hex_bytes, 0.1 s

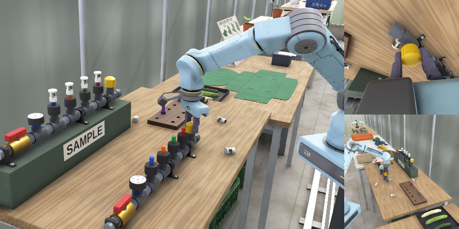R 78 486 1125, 0 100 0, 47 0 -88, 34. Base. Camera 571, 2 37 93, 100 -5 0

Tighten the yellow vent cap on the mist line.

8188068018047FD98B9A5800800800
